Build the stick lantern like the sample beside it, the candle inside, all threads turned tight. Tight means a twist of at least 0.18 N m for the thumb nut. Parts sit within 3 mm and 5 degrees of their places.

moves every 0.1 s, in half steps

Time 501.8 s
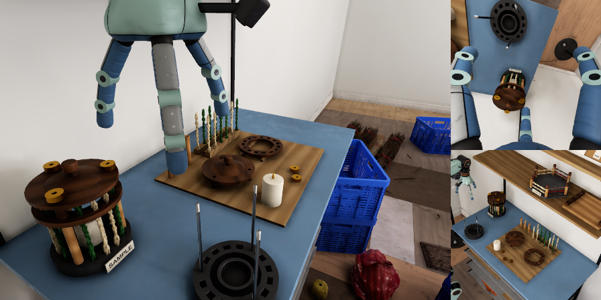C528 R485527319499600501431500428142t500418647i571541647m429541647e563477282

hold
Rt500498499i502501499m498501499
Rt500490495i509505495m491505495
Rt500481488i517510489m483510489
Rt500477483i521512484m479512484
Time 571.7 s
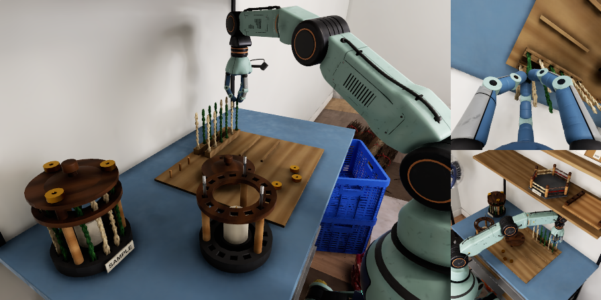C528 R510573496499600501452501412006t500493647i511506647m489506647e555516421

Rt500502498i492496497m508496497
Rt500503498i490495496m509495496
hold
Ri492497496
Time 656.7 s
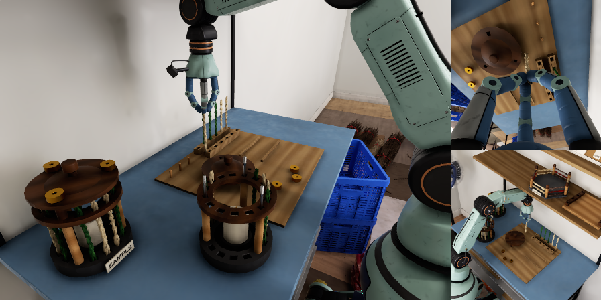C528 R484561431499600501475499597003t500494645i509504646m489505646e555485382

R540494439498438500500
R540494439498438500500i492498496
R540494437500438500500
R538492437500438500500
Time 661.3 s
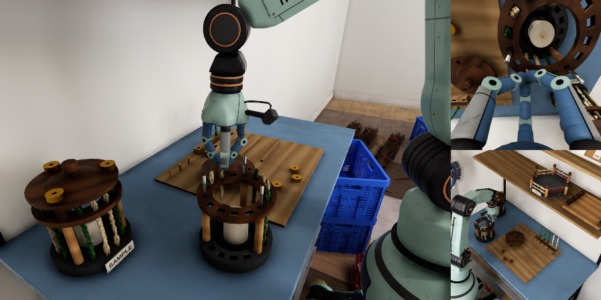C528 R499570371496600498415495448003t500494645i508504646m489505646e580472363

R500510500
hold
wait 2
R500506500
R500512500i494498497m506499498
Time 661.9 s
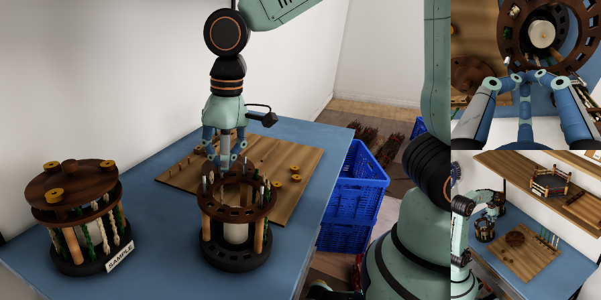C528 R499571371496600498415495448003t500494646i508504646m489505646e579472363

R500510500t500501500i498499499m502500499
Rt500499500i501501500m499500500
Rt500496500i503502500m497502500
Rt500494500i504503500m496503500
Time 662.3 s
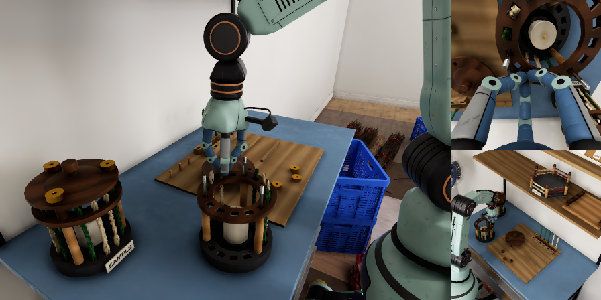C528 R499572371496600498415495448006t500493646i510505646m487506646e579472363

Rt500491500i505504500m494504500
Rm498502500
Rm501501500
R500498500t500496501i503502501m500501501
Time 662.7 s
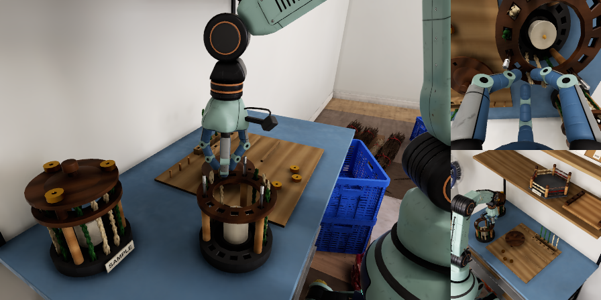C528 R499572371496600498415495448019t500484646i515508646m484509646e579472363

R500484500
R500468504i501501500m499501500
R497472520500502500500
R491482538500506500500
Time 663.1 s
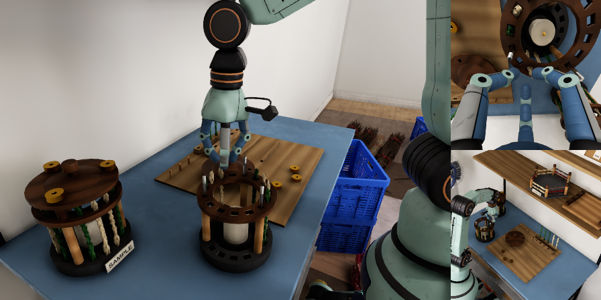C528 R499567373496600498414495449022t500481647i516510647m483510646e580472363

R486492560500510498500
R480498581500514498500
R477500593500516498500
R477500599502516500500
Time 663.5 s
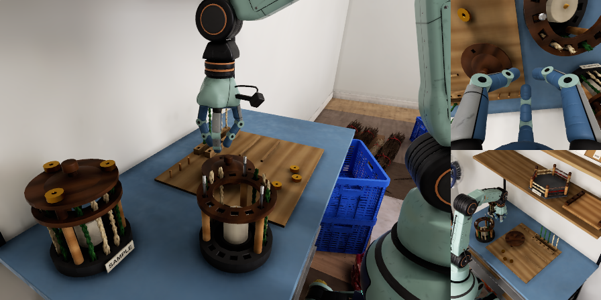C528 R495566389497600497410496457023t500481647i516510647m483510646e574474365

R477502599502516500500
R477500599502516498500
R477500601502516498500
R477502599502516500500
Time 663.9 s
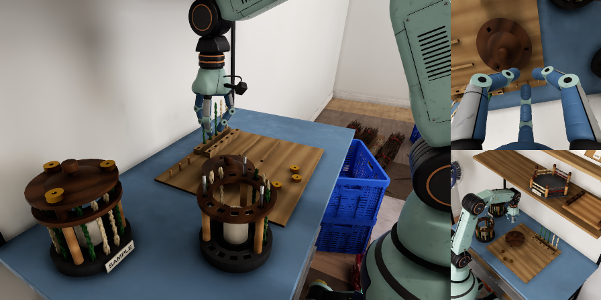C528 R490566411498600498405497469023t500481647i516510647m483510646e564478373

R477502599502518500500
R477500601504516498500
R477500599504516498500
R477502601502516500500
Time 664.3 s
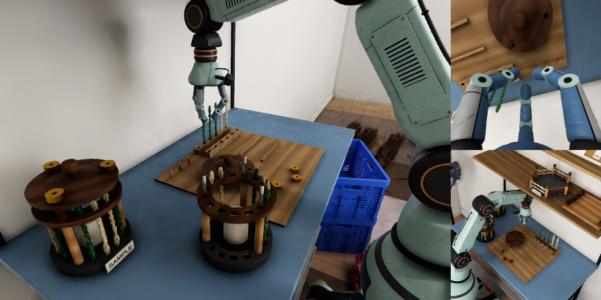C528 R485566433499600499402499481023t500481647i516510647m483510646e555487384

R477502601502516500500
R477500599502516500500
R479500591502516500500
R482502577502512500500
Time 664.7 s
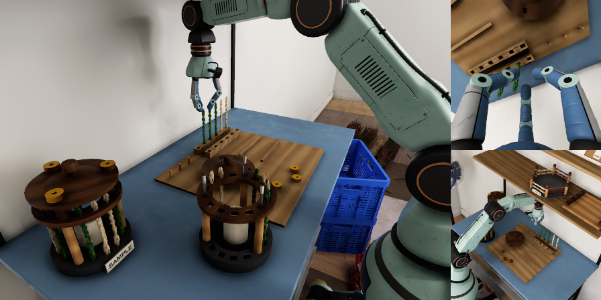C528 R481566455500600500400500493023t500481647i516510647m483510646e546500397

R488504554502508500500
R491504532502506500500
R496502514
hold
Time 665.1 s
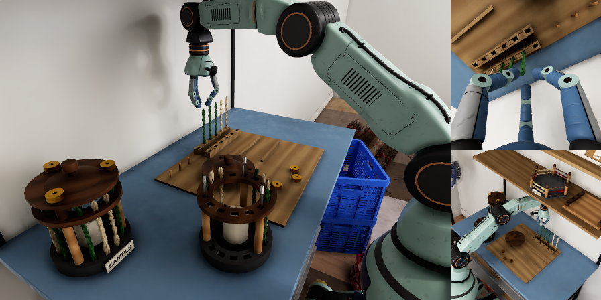C528 R479567463500600500400500498023t500481647i516510647m483510646e542509404

R500500500
hold
R500502500
R498512500
